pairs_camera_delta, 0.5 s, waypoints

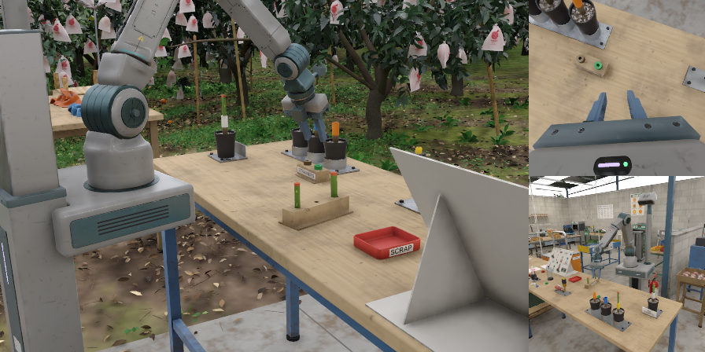R 133 -106 1556, 30 76 58, 80 14 -59, 37. Base. Camera 480, -2 -96 -27

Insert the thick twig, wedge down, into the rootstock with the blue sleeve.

position x=+7 y=+83 z=-170 rotation rx=-1.3 ry=+8.4 rz=+3.6 | base forward=+0 left=+0 turn_left=+0.0
